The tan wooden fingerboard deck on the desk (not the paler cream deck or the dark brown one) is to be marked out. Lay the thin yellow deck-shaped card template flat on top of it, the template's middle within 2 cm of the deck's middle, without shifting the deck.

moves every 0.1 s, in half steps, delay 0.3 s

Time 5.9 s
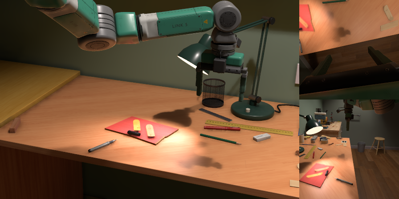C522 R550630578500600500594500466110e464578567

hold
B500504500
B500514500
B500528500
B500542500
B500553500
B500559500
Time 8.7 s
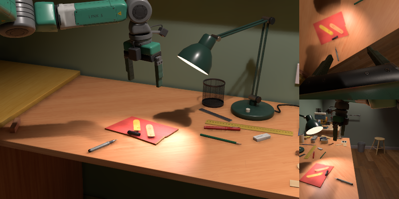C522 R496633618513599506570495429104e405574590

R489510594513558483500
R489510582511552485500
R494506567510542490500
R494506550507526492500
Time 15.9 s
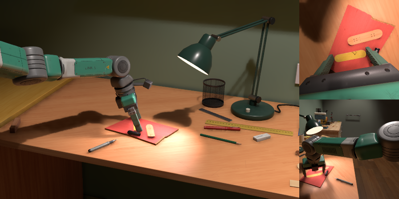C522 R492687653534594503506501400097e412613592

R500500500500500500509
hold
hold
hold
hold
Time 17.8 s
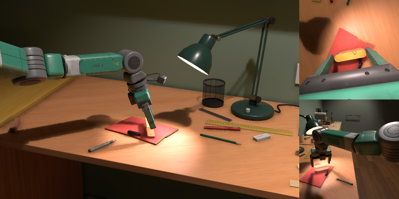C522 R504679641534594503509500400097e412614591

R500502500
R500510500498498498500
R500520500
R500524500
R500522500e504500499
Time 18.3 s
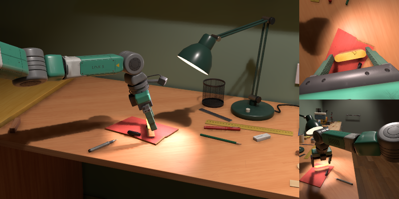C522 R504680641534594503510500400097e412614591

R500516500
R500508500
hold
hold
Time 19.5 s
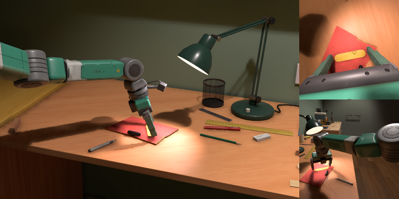C522 R504685641534594503510499401103e414615590

R495452495
R490432490
R484422481
R478428474
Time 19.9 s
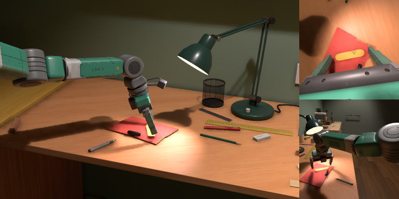C522 R503679640534594503510499401110e411614592

R476444472
R481466479e469492509
R490486490
hold
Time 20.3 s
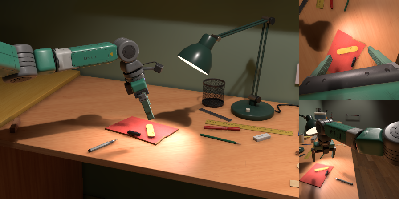C522 R499665635535594503510500401110e402612594

hold
hold
hold
hold
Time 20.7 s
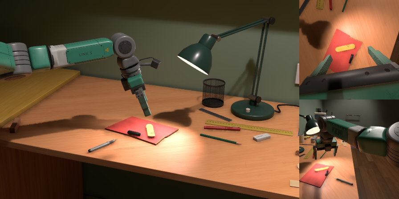C522 R498663634534594503510499401110e400611595

hold
hold
hold
hold
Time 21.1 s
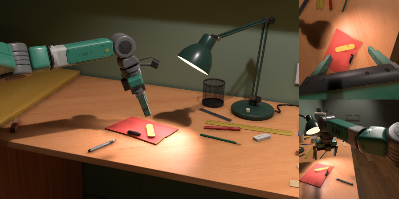C522 R498663634534594503510499401110e400611595

hold
hold
hold
hold
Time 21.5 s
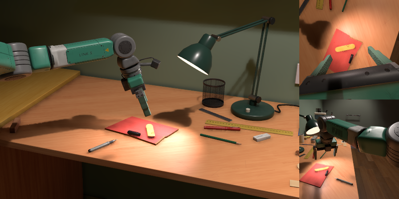C522 R498663634534594503510499401110e400611595

done
